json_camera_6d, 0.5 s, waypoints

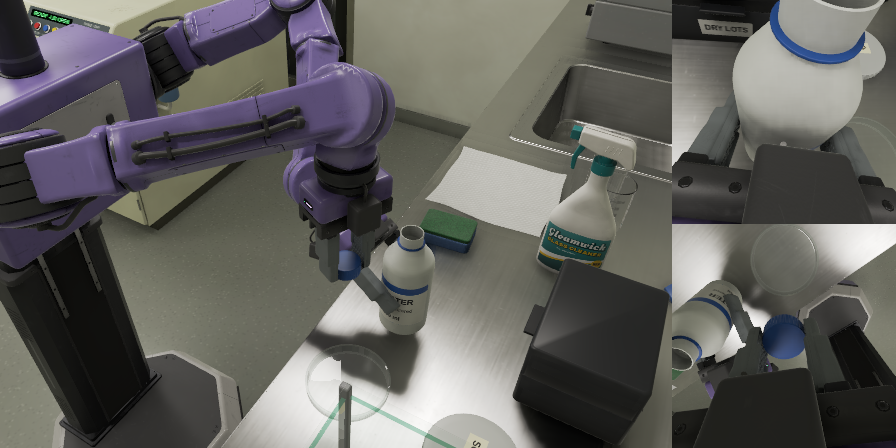R 11 45 695, 0 76 65, -84 35 -41, 36. L 101 94 834, 65 75 -10, -65 49 -58, 71. Camera 708, 0 -76 -65
{"right": {"position": [0.011, 0.045, 0.695], "rotation": [0.540, 0.545, -0.642, -0.842, 0.346, -0.415], "gripper": 0.036}, "left": {"position": [0.101, 0.094, 0.834], "rotation": [0.386, -0.446, -0.807, -0.652, 0.487, -0.581], "gripper": 0.071}}

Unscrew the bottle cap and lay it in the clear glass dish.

{"right": {"position": [0.013, 0.114, 0.725], "rotation": [0.521, 0.552, -0.651, -0.854, 0.332, -0.401], "gripper": 0.026}, "left": {"position": [0.208, 0.098, 0.833], "rotation": [0.458, -0.525, -0.717, -0.423, 0.581, -0.695], "gripper": 0.061}}
